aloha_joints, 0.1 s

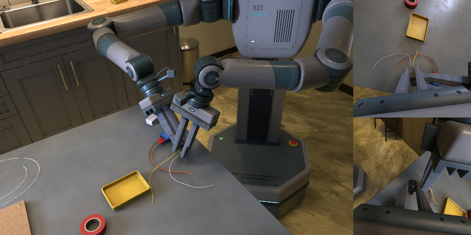R joints 74 70 -78 117 -93 50 -33, 604 -279 39, 40 50 -77, 91 -29 29, 27. L joints 82 -11 -77 66 -108 79 -129, 651 -269 46, 17 -32 -93, -42 -88 23, 19. Torso joints 574. Camera 1310 -102 679, -77 -20 -60, -19 98 -8
[1.433, -0.186, -1.345, 1.147, -1.884, 1.372, -2.249, 0.15, 1.284, 1.216, -1.359, 2.045, -1.619, 0.868, -0.570, 0.21, 0.574]

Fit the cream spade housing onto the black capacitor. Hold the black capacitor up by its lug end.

[1.423, -0.187, -1.334, 1.147, -1.869, 1.399, -2.108, 0.00, 1.284, 1.219, -1.356, 2.047, -1.667, 0.847, -0.532, 0.00, 0.574]
